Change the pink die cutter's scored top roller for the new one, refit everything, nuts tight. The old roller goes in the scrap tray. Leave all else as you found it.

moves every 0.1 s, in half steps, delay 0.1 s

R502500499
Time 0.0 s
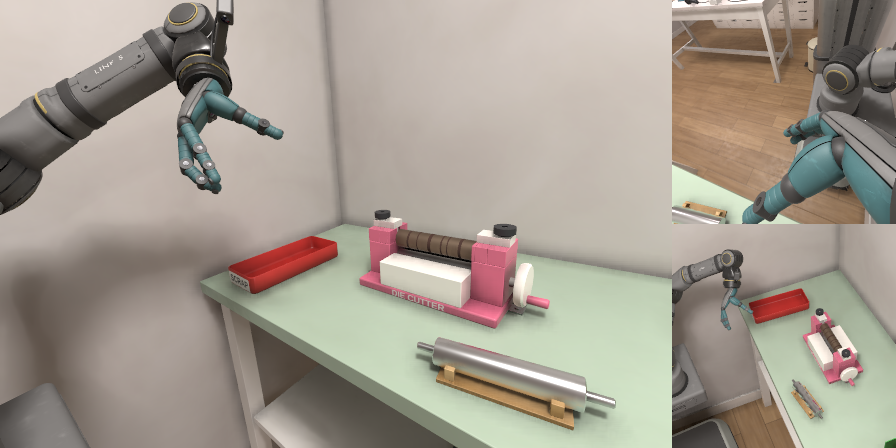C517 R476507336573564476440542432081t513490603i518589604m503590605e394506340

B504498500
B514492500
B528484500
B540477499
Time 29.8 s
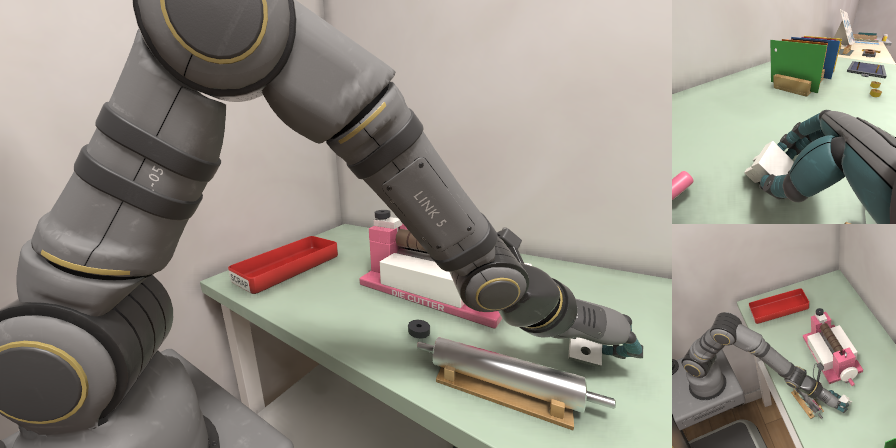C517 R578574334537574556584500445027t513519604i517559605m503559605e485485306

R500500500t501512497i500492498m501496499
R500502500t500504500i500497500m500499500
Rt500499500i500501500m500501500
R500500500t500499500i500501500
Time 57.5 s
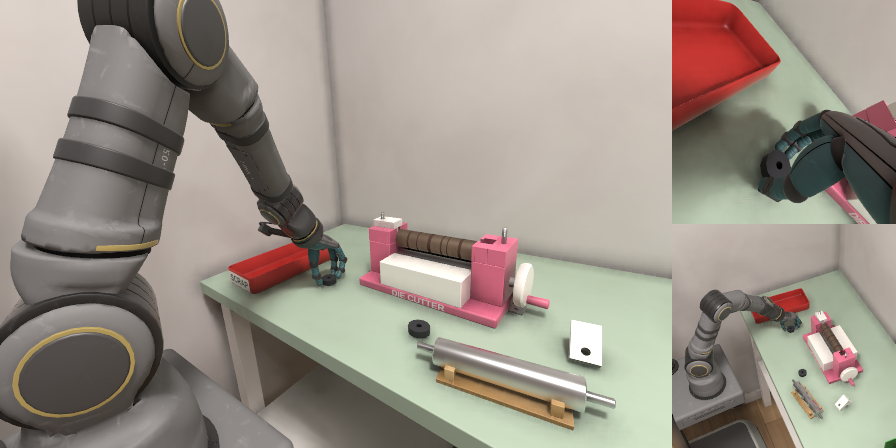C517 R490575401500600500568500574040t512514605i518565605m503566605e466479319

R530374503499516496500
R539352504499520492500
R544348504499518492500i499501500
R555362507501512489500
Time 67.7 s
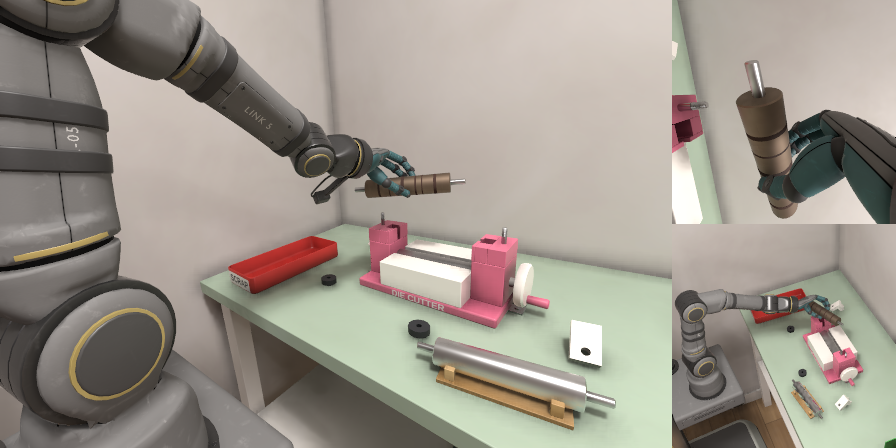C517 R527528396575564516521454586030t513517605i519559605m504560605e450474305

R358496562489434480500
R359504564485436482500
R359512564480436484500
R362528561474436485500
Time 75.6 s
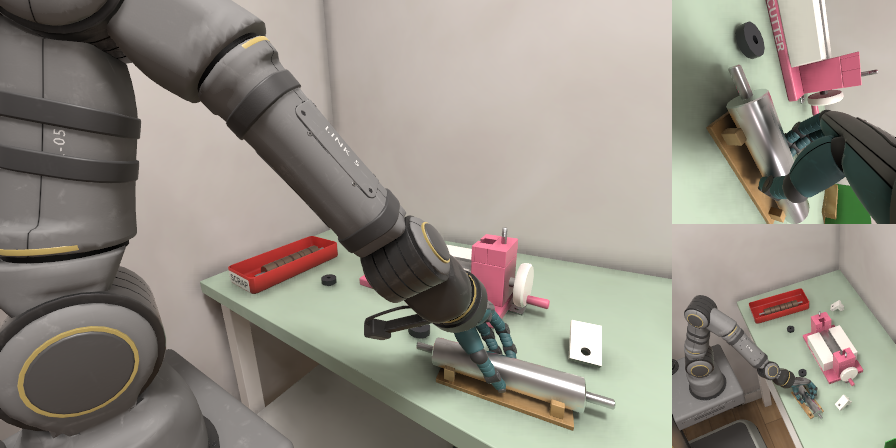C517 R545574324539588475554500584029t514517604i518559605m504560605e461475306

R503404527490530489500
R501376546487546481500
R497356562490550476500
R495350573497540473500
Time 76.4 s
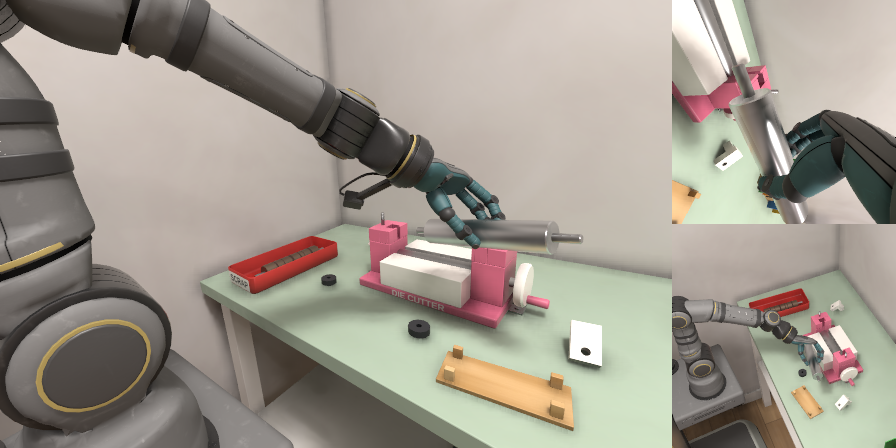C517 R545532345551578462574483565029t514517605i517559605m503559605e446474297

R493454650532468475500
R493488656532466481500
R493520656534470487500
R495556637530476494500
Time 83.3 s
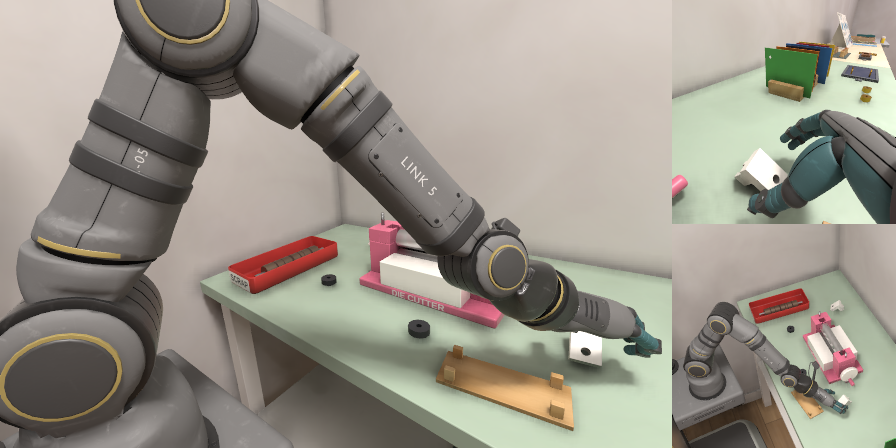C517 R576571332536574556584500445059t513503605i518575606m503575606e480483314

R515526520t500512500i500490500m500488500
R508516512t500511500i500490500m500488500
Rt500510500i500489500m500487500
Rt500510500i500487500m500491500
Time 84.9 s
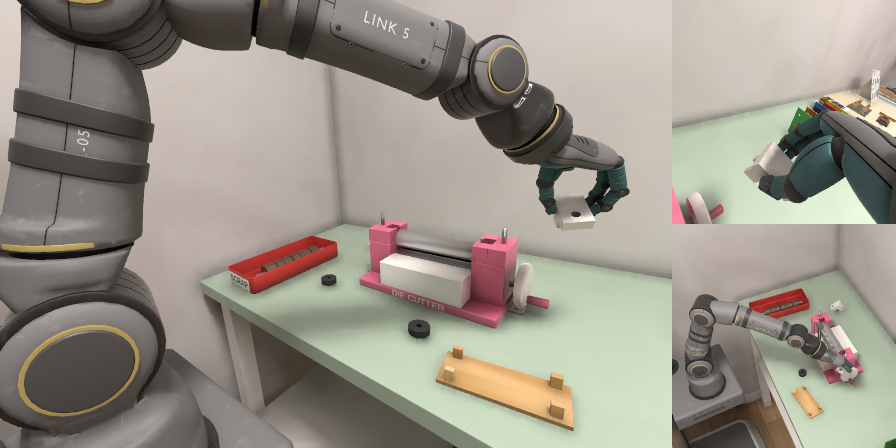C517 R573526345520590539597488479027t513518604i517557605m503557606e464476309

R458440613468428500500
R454492621466422499500
R458534613461416498500
R470580586459412497500
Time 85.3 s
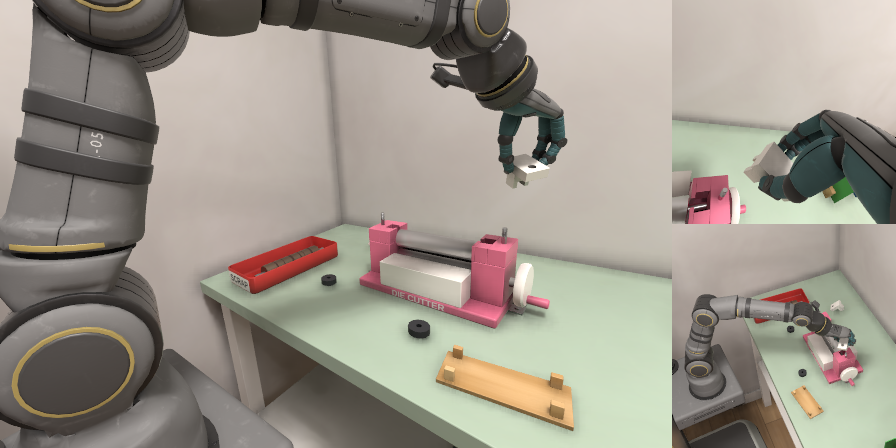C517 R565521364505597525596488525027t513518604i517557605m503557606e467477312

R481606557459410497500
R491606530463420497500
R498586513472436497500
R500552506483460499500
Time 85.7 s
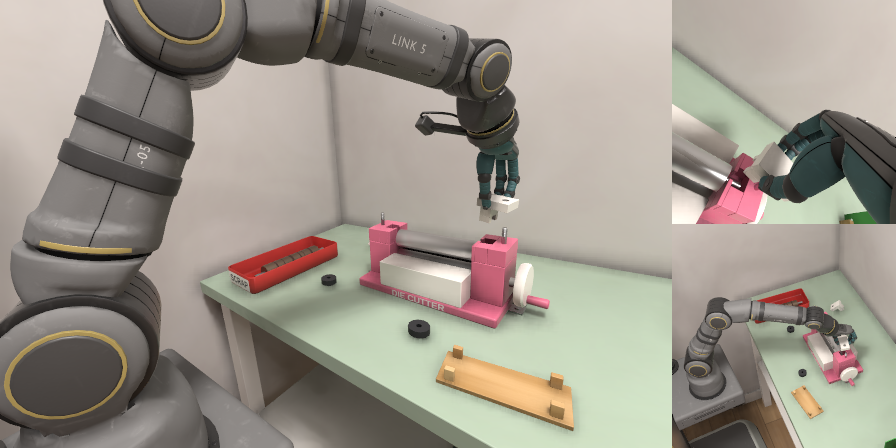C517 R563538371500600504574497567027t513518604i517557605m503557606e476481315

R501524502491480499500
R500506500
R500500500500498500500
hold
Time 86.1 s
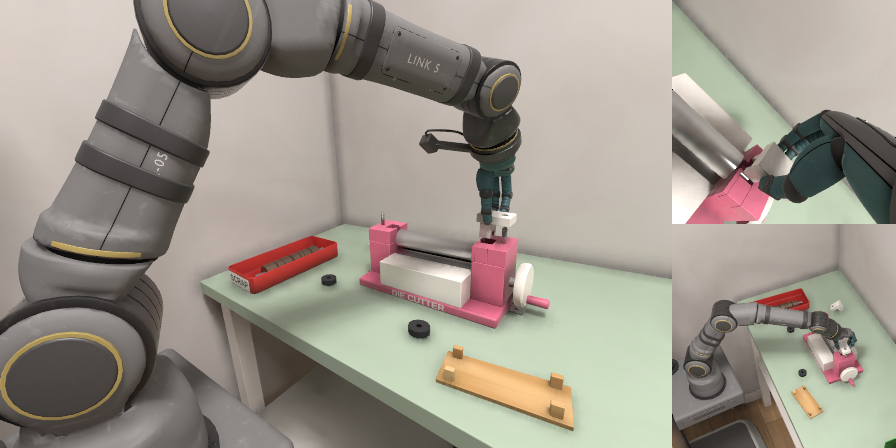C517 R563541371500600500567500574027t513518604i517557605m503557606e478483315

hold
hold
R500502500497498499500
R503506501493494498500
R503512501491492497500
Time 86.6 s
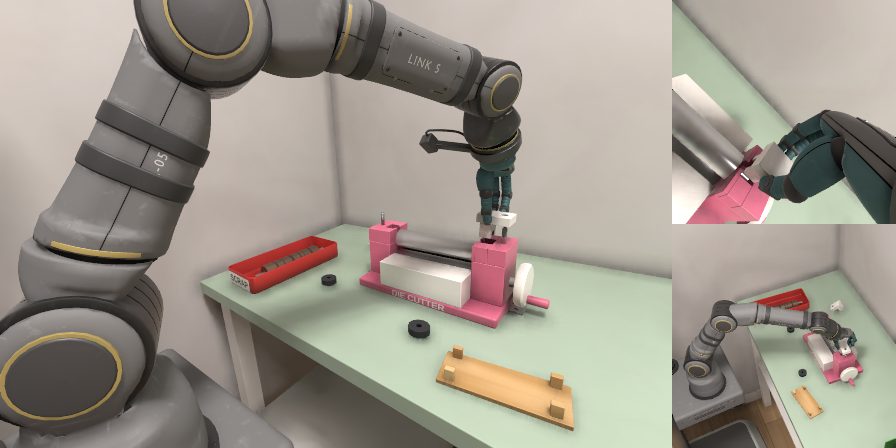C517 R563541371500600500567500574027t513518604i517557605m503557606e478483316

R504514501
R503514501495498497500
R502514499
R500514500
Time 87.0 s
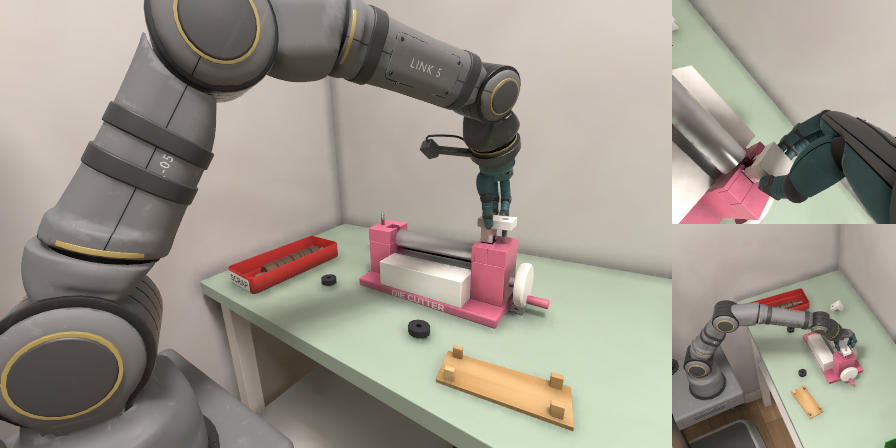C517 R563543371502600496565502576027t513518604i517557605m503557606e479483316

R500514500
R500514500
R500514500
R500514500
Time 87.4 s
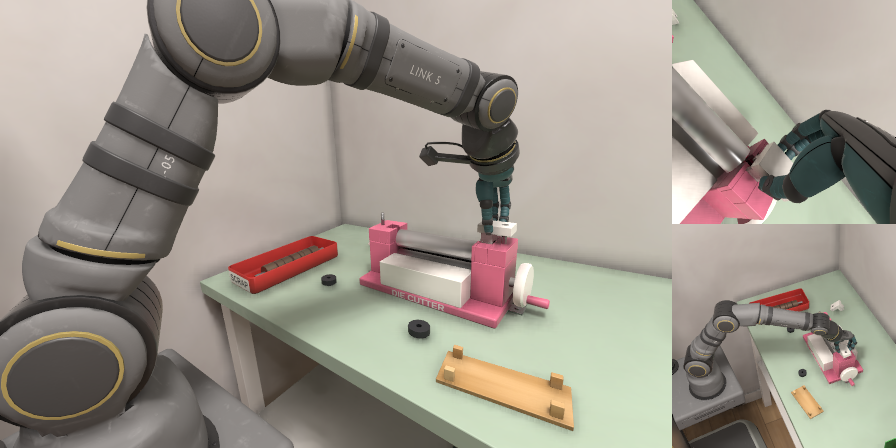C517 R563546371502600495565502576027t513518604i517557605m503557606e479484317

R500514500
R500514500
R500514500
R502514499
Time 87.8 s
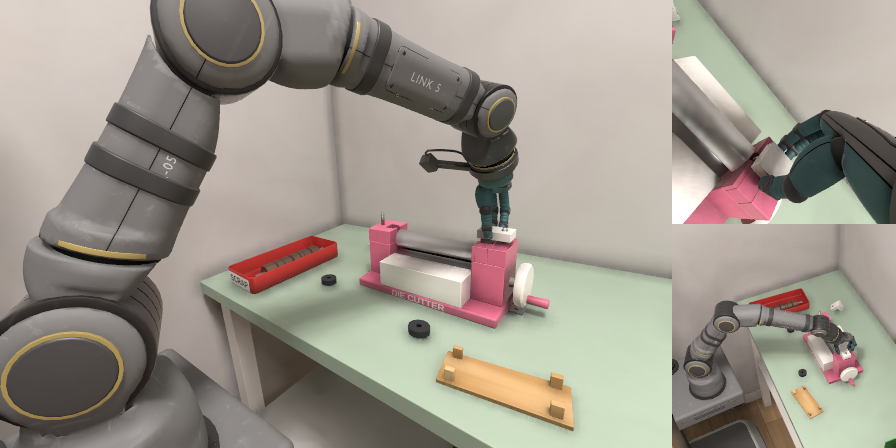C517 R563548371502600495565502576027t513518604i517557605m503557606e480484317

R502510499
hold
R500504500
hold
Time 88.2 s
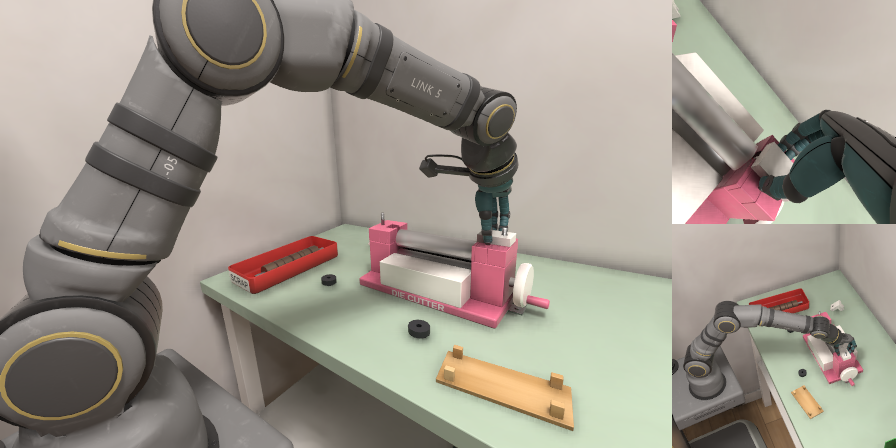C517 R563549371502600495565502576027t513518604i517557605m503557606e480484317

hold
Rt500511498i500493499m500495498
R500502500t500503500i500498500m500499500
Rt500499500i500501500m500501500
Rt500499500i500502500m500502500
R500500500t500499500i500503500m500502500
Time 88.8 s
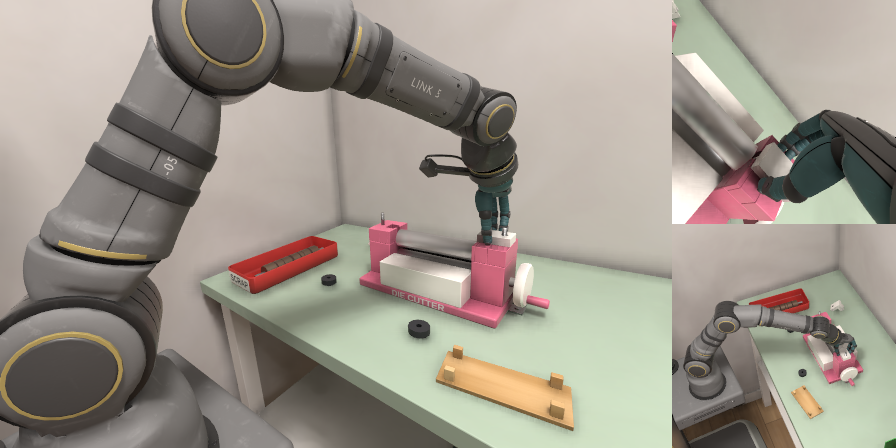C517 R563549371502600495565502576030t513515605i517558605m503558606e480484317

R500496500t500498500i500503500m500503500
R500476500t500494500i500509500m500510500
R496458499501500502500t500489500i500514500m500514500
R480452490504498501500t500486500i500516500m500516499
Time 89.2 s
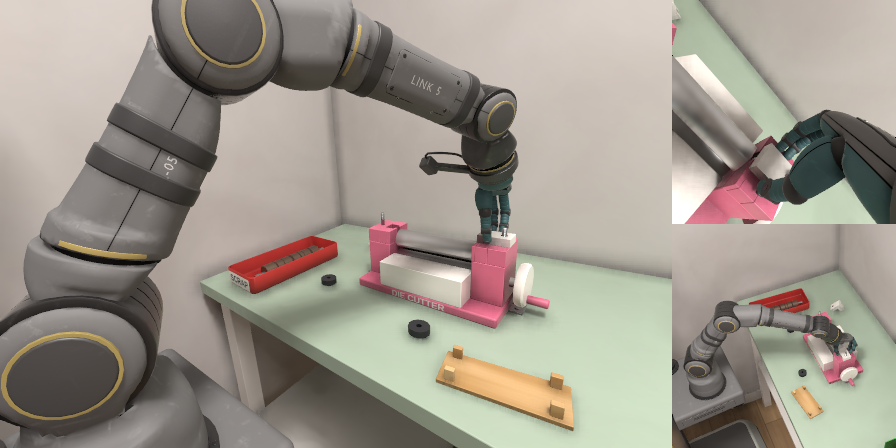C517 R563546371502600495565502576044t513510605i517566605m503567606e479484317

R461462479509496501500t500485500i500515500m500515499
R432478461511496501500t500491500
R407492449509498501500
R389514440505500503500
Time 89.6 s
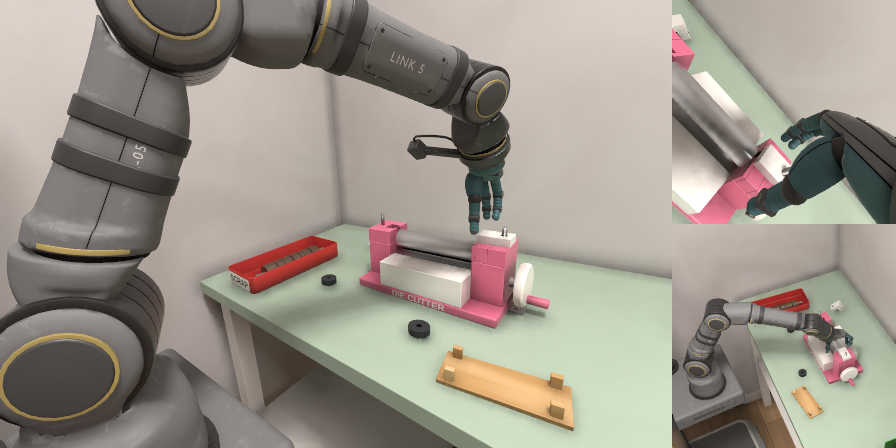C517 R553542366502600501563498577072t513497605i517581606m503581605e470478311

R385536439503504503500
R398570446501504504500
R415598454499506504500
R433618463497506505500
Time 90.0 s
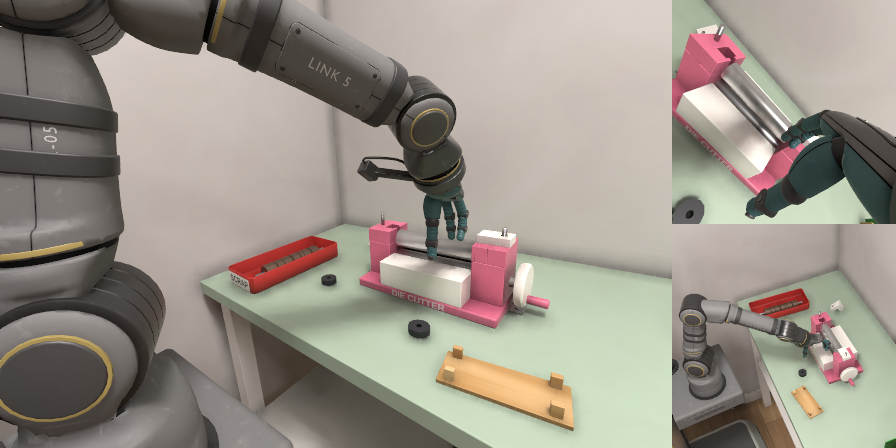C517 R536551357501600503565498576072t513497605i517581606m503582605e455474305

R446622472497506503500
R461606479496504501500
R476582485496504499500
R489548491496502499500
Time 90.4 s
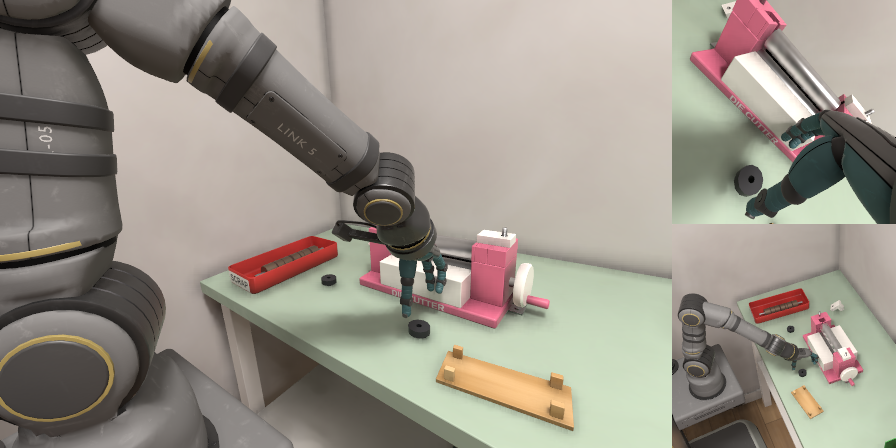C517 R528569353500600501567499574072t513497605i517581606m503582605e457474305

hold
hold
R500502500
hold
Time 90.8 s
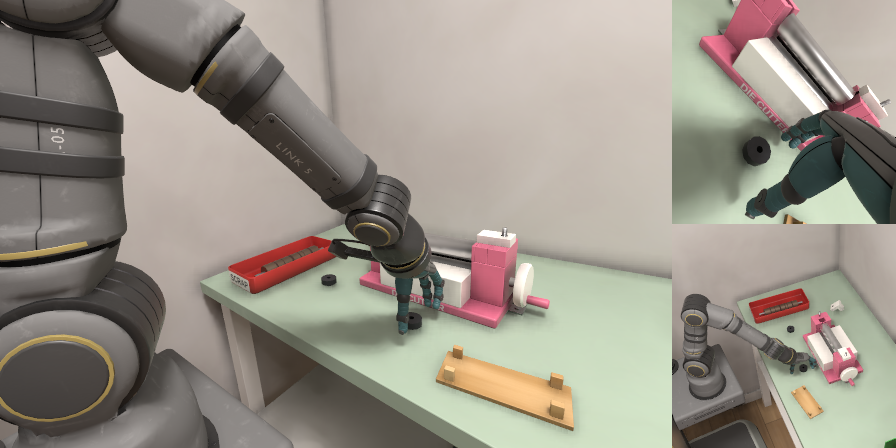C517 R527572352500600500567500574072t513497605i517581606m503582605e458474306

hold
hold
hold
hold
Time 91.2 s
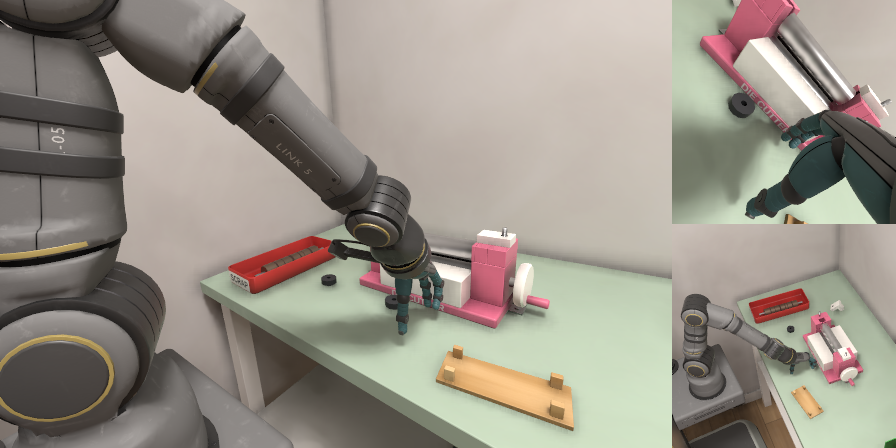C517 R527572352500600500567500574072t513497605i517581606m503582605e458474306

R501468502500508500500
R501434504503516501500
R503390503508524512500
R504364501515530525500
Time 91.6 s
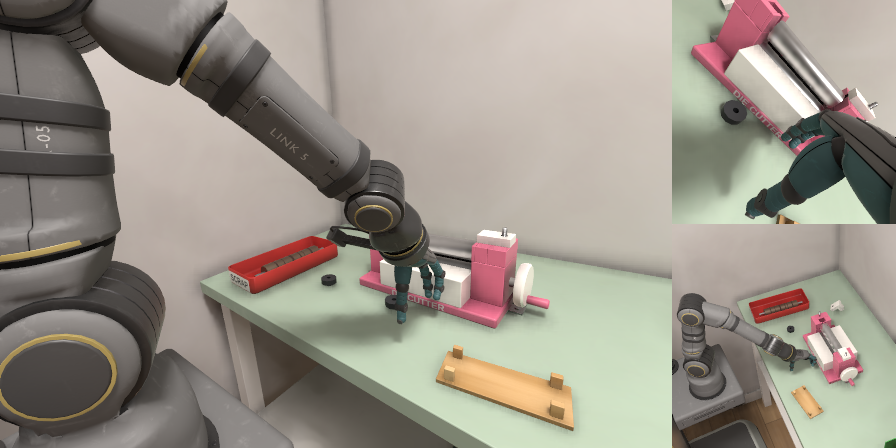C517 R527563353499600502572500569072t513497605i517581606m503582605e452474304

R506346498515536533500
R506338498512542536500
R504336499506546536500
R505340503497548535500
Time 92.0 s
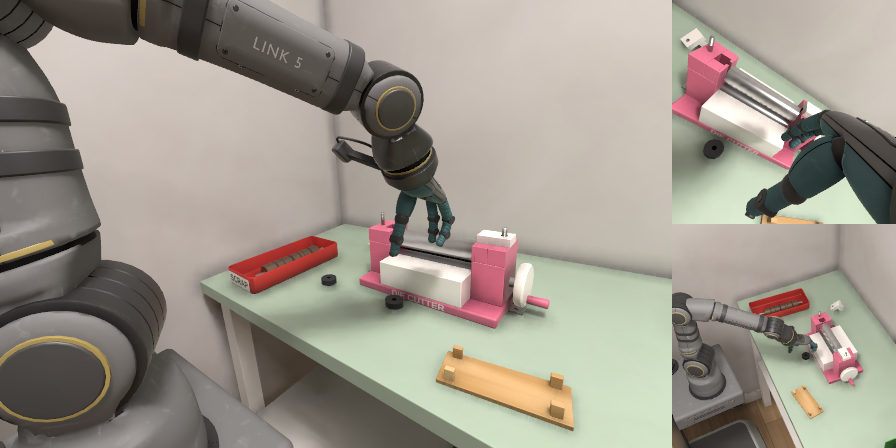C517 R527537353481598511585510552072t513497605i517581606m503582605e445473301

R500354513487550532500
R497380528480552528500
R488424559474554523500
R481472582470554518500
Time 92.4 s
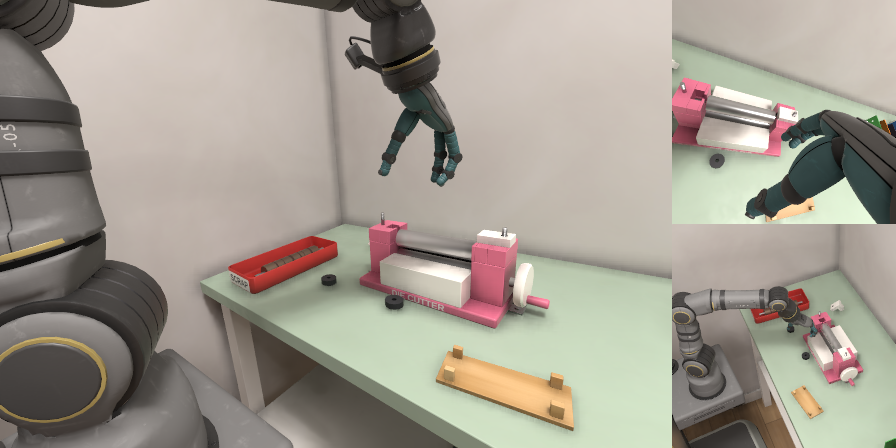C517 R526515357468594510593529523072t513497605i517581606m503582605e451474304

R481534582466554511500
R485584564463554504500
R491624541463552496500
R492646528466550488500
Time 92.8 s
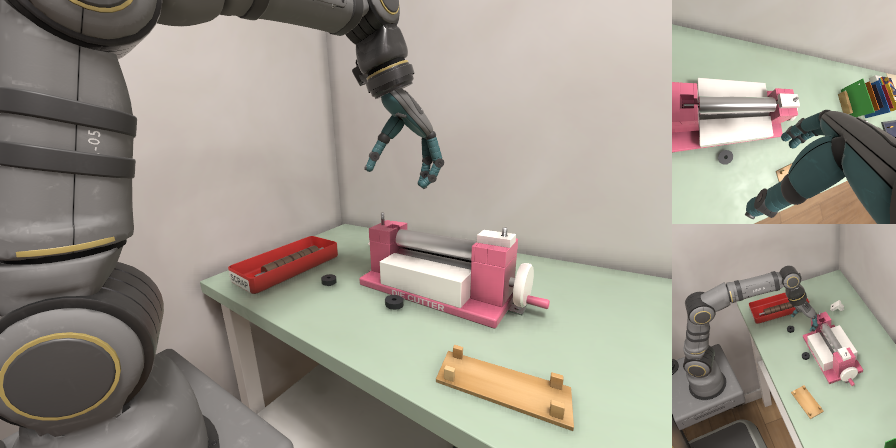C517 R523525368465594501593534487072t513497605i517581606m503582605e461476311

R492658522473546482500
R492662520479542475500
R491662518488536470500e536524545
R491654516496530463500
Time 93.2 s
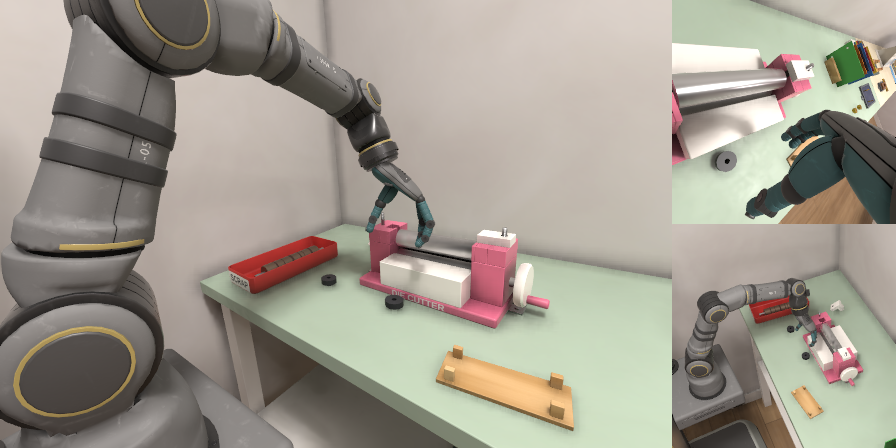C517 R523552372477597494589519459072t513497605i517581606m503582605e468479319

R491630511506518460500
R492600507510506461500
R495560504510498473500
hold
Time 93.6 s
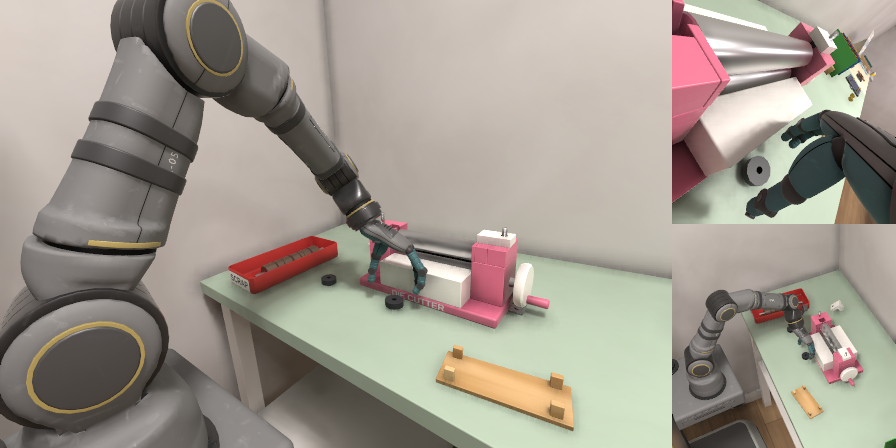C517 R522571374498600499589501454072t513497605i517581606m503582605e469482325

hold
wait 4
R501498497
hold
hold
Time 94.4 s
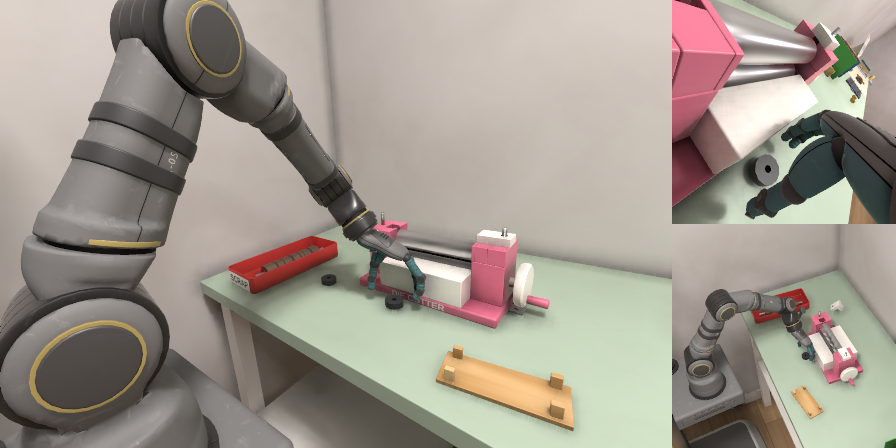C517 R522572374500600500589500454072t513497605i517581606m503582605e469482324

hold
R502516499t500501500i500498500m500497500
R502530499t500507500i500492500m500491500
R502536499t500510500i500489500m500488500
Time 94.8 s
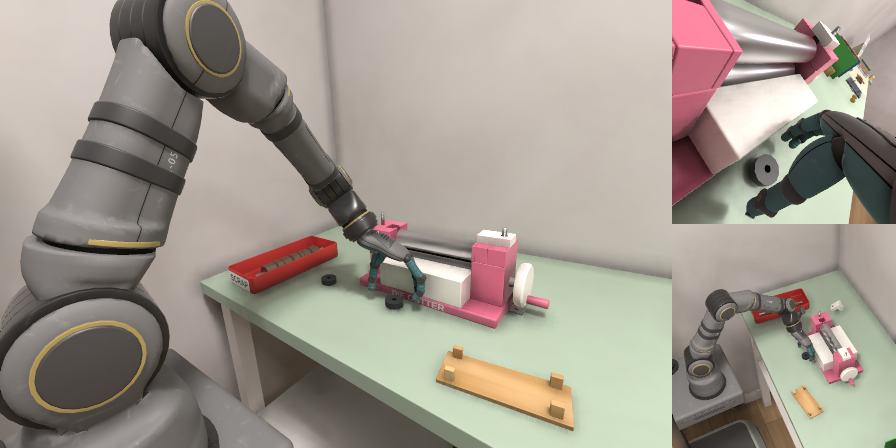C517 R522574373500600500589500454068t513499605i517579606m503579605e470482325

R502528499t500510499i500489500m500488500
R502516499t500509499i500489500m500488500
Rt500509500i500489500m500488500
Rt500511500i500488500m500488500
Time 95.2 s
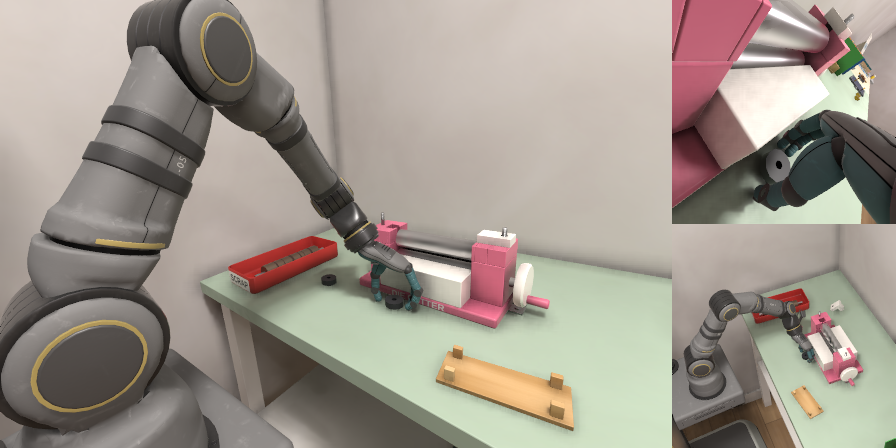C517 R522578373499600500589500454041t513511604i517564606m503563605e471483327

R500500500t500511500i500489500m500490500
Rt500510500i500494500m500495500
R500496500t500501499i500497499m500500499
R502476499t500506499i500495498m500499499
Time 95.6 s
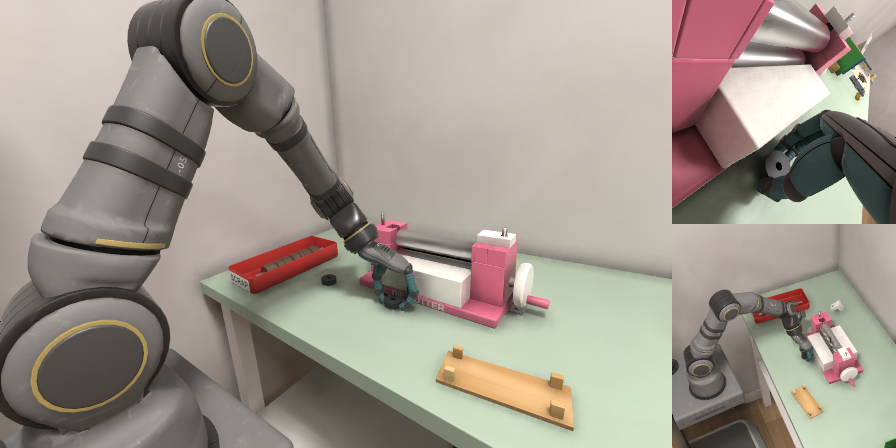C517 R522578373500600500589500454029t513516605i517558606m503557606e471483327

R502448499502496499500t501510497i500492497m500497498
R504410499504484499500t501512498i500492498
R506380498506470500500t501513497i500491498m500495499
R506360498507462502500
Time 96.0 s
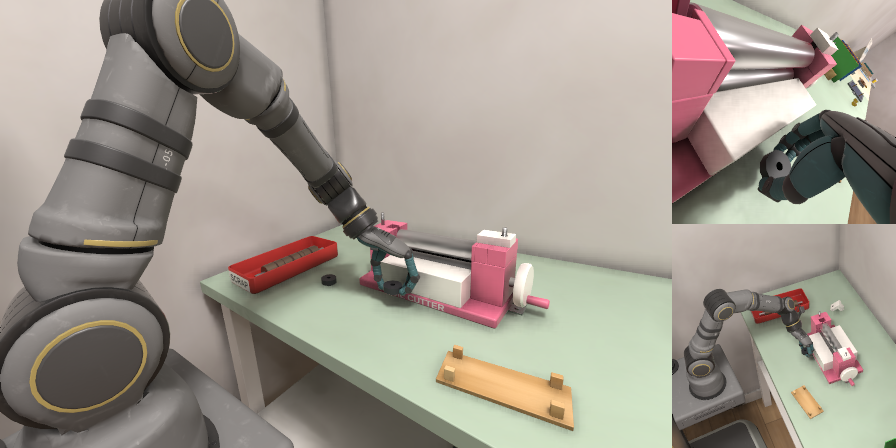C517 R522566373500600502592501461028t513516604i518557605m503556605e466479320

R508348497509456501500
R516346497508454499500m501496499
R528350497508452497500
R559370493507450496500
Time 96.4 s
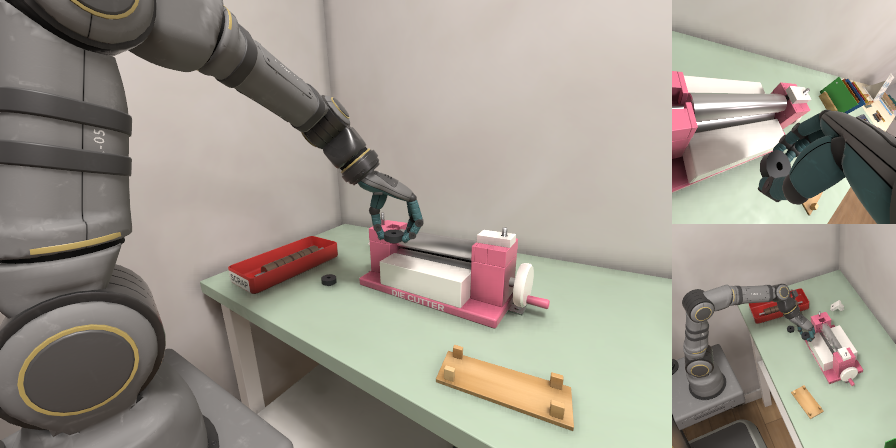C517 R524540373499600506599502486027t513517604i518557605m503556605e454474309

R589396489505448496500t501509499i499493499m500497499
R623434484503448495500
R644466482502450493500
R651494479499454492500i500493498
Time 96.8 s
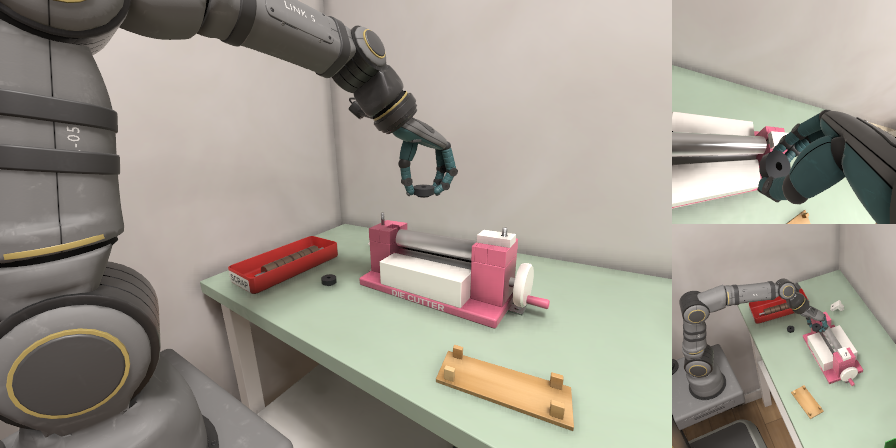C517 R542526371498600508599500516028t513516604i518557606m503556605e458475309

R645514481497456492500t501512498i500492498
R620544485494456494500t501513498m500496499
R589570489492460496500i499491497
R553580495491470497500
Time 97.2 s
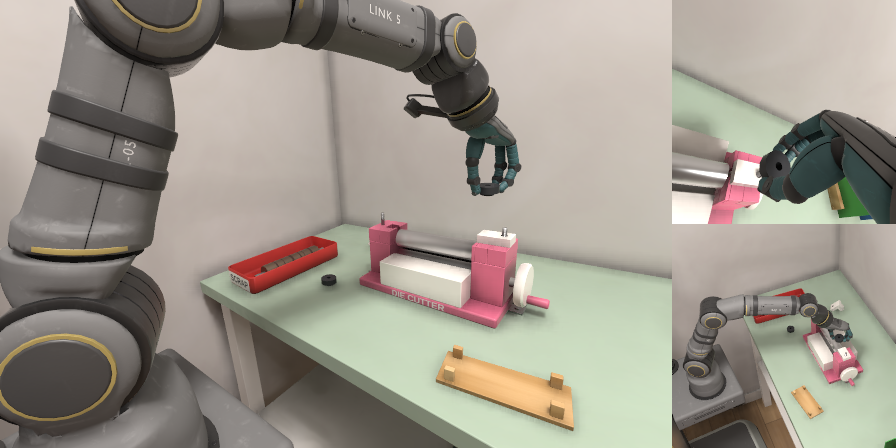C517 R563531368500600505592498540027t513516605i518556606m503556605e473480312

R527572497491480499500t501513497e540520499
R511546501493490498500t501509498i500494498m501498499
R502524499
hold
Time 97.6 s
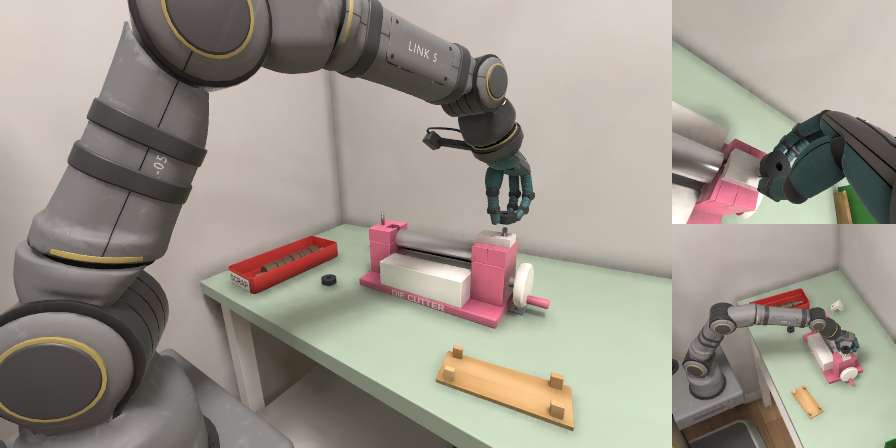C517 R567541368500600501588499548028t513516604i518557605m503556605e479482312

Rm500497499
hold
hold
R503500503496500501500
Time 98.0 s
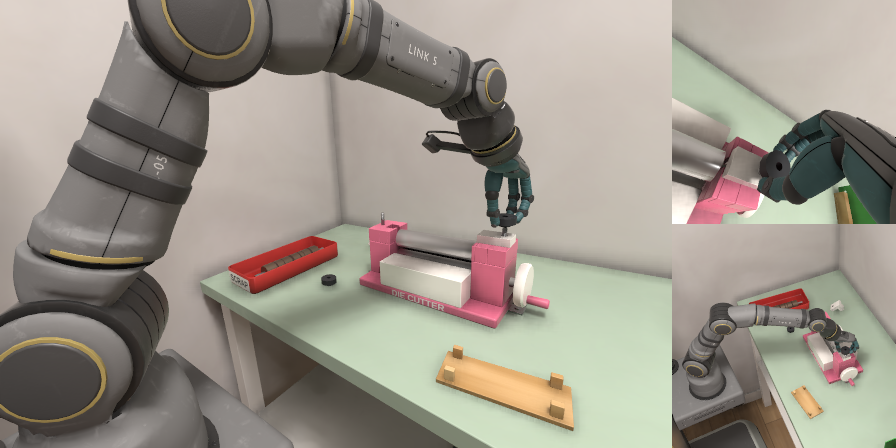C517 R566541368500600501588499548028t513516604i518557605m503556605e478482312

R504504505492500501500
R504508505491500499500
R503512503
R503514501497500499500
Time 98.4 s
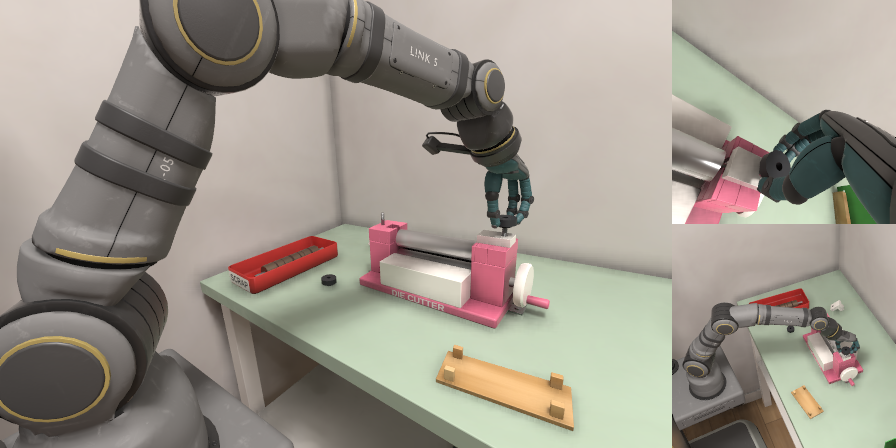C517 R567542368501600497588501548028t513516604i518557605m503556605e479483314

R502514499
R500512500
R500508500
hold
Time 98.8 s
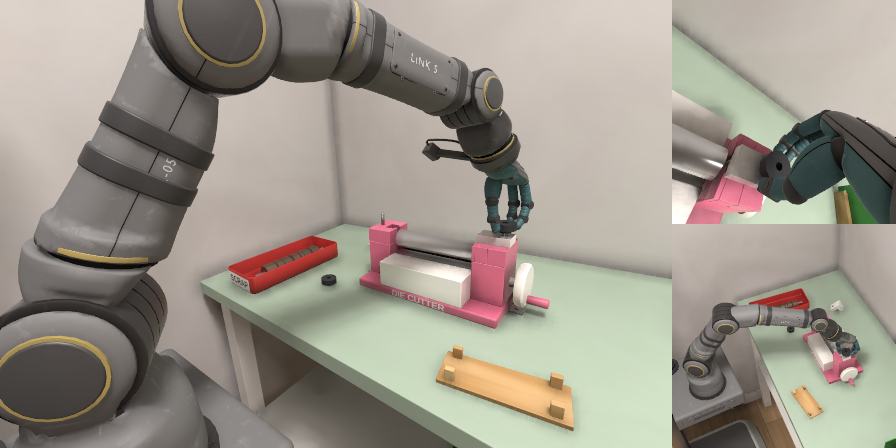C517 R567545368501600497588501548028t513516604i518557605m503556605e480483314

hold
R489498468503500501500i499494499
R478498440507500502500t500504500i500497500m500499500
R461498427t500499500i500499500m500499500
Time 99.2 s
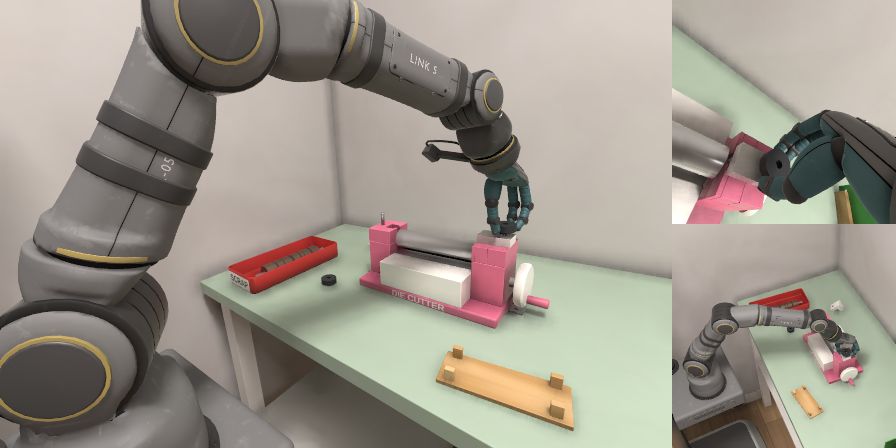C517 R566544365501600498588500548028t514520604i518564607m503557606e478482312

R442500441t499494501i500493499m500500499
R429498484t500494500i500490498m500503500
R430498525t500495500i501496499m500504500
R451500554t500493500i500507500m500510500
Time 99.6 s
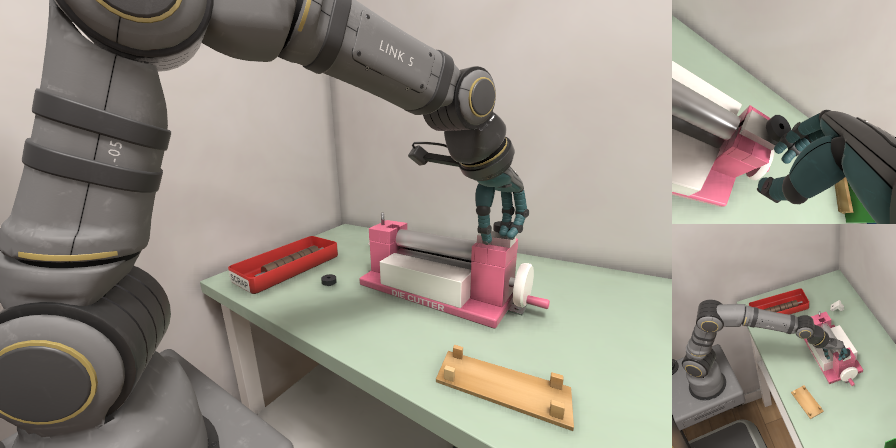C517 R556544360500600500588500548032t513514604i518559605m503558605e468477308

R475500570t499496500
R509502565t499499500
R538502551m500507501
R559504514m500505501
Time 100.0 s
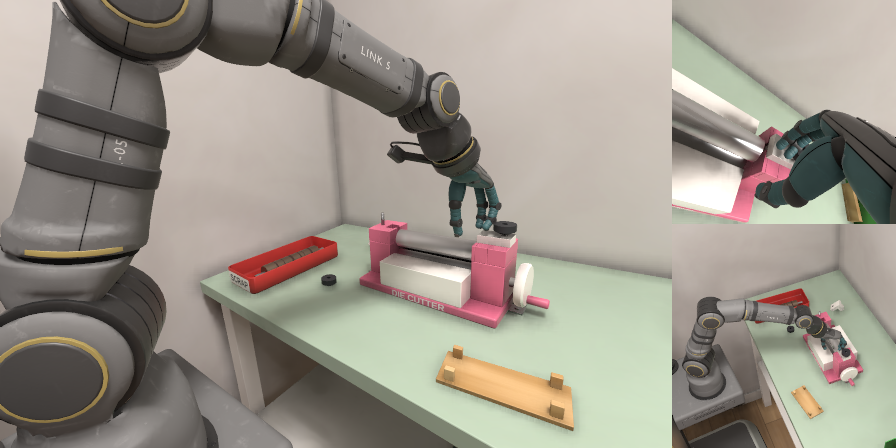C517 R555544370500600499588500548042t513511604i518566606m503565605e471479312

R566502478m500504501
R552500442
R532500420
R496500423
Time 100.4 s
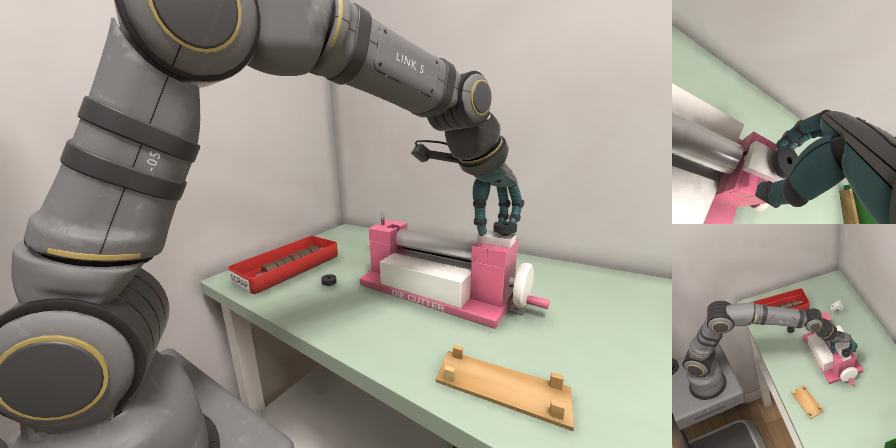C517 R564545365500600500587500549049t513512604i519574606m504572606e476481311

R464500442m499495499
R439500482i499487499
R430500523i500486499
R444500559i501490499m500499500
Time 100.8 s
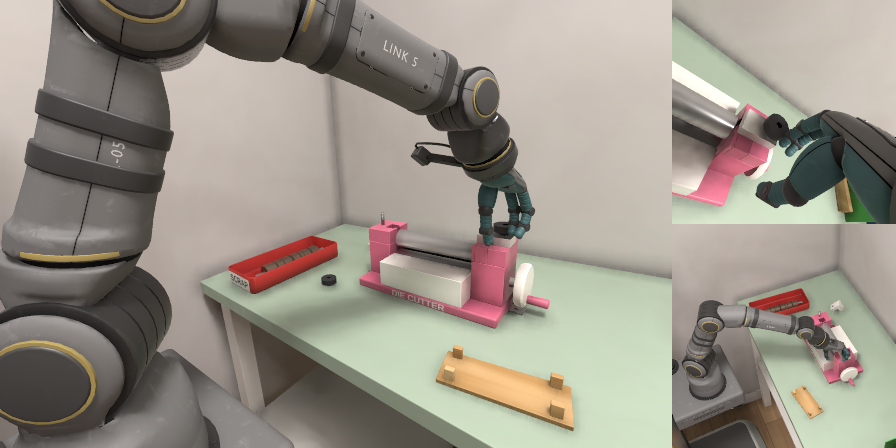C517 R557545359500600500588500548042t512512604i517565605m503567605e469477308

R472500573i501497500
R506504570i501502501
R538506551i501504501m502502501
R559504514m501503501
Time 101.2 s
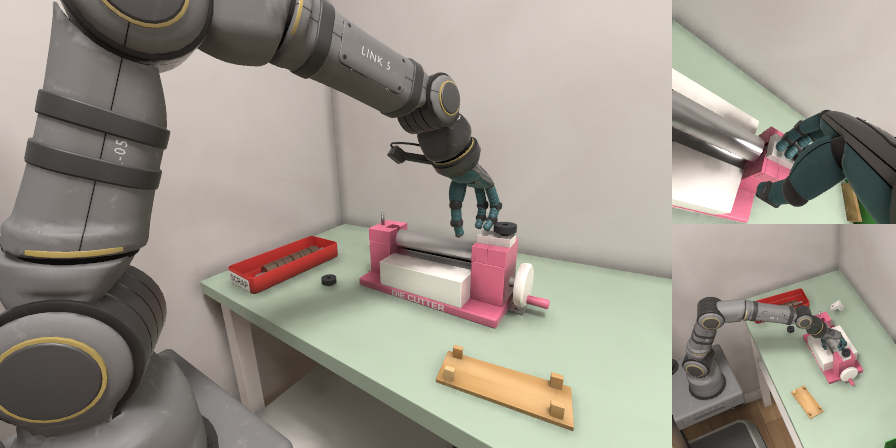C517 R555544370500600499588500548040t512512604i518564605m503565605e471479311

R566502478i500502500
R551500445
R530500420
R494500424
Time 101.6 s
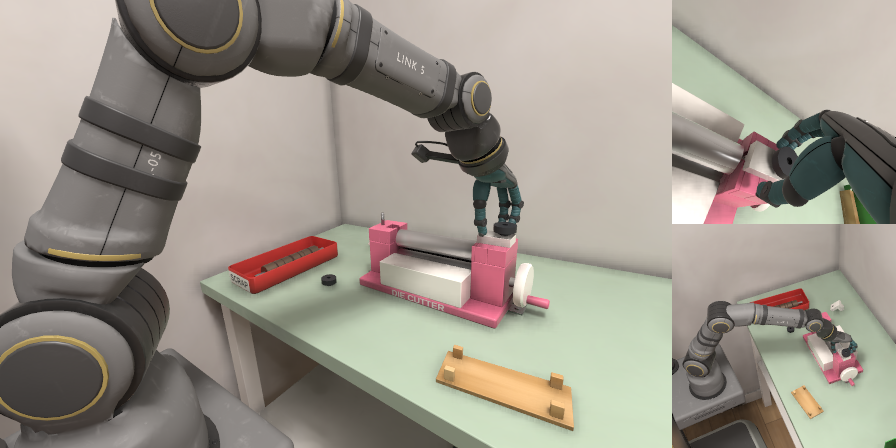C517 R564545365500600500587500549048t512512604i519573605m504571606e476481311

R461500441i498493500m499495499
R439500482i499487500
R432500523i501486500
R446500558i501491500
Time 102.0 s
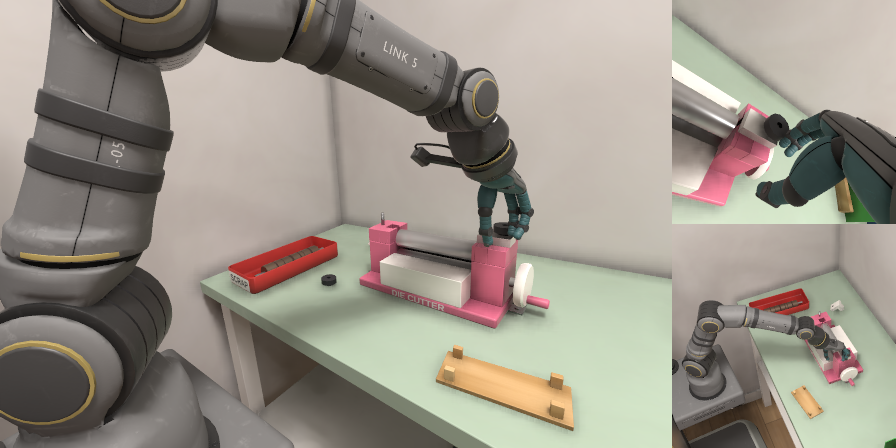C517 R557545359500600500588500548042t512512604i517565605m503567605e469477308

R472502573i501498500
R506502570i500502500e534516518
R537506553i501504500m501504501
R558506515
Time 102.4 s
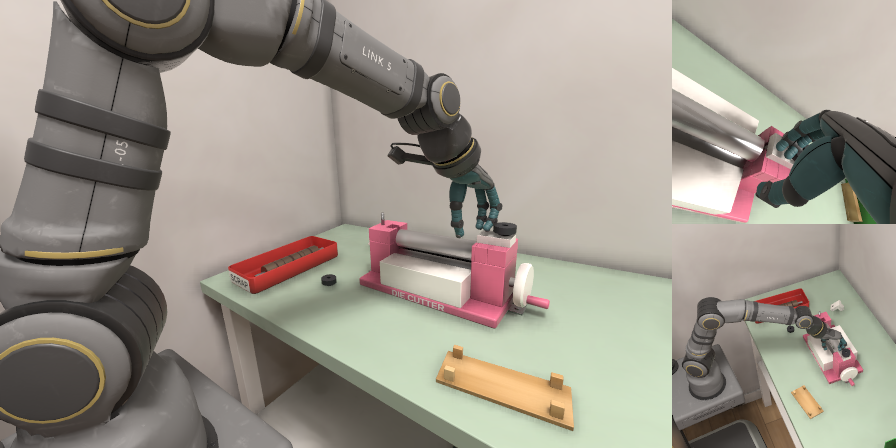C517 R555545370500600499588500548040t512512604i517565605m504564605e472479311

R564502483m500505501
R547500472
R531500473m499502500
Rm499497499
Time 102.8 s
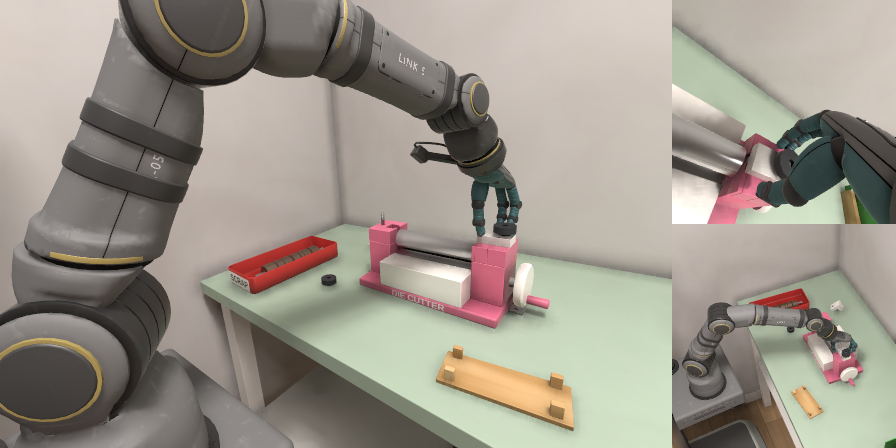C517 R563545368500600500587500549045t512512604i518567605m504571606e478482311

Rm499496499
Ri499499500m499496499
Ri499498500m499495500
R501498483
R503498457m500494500
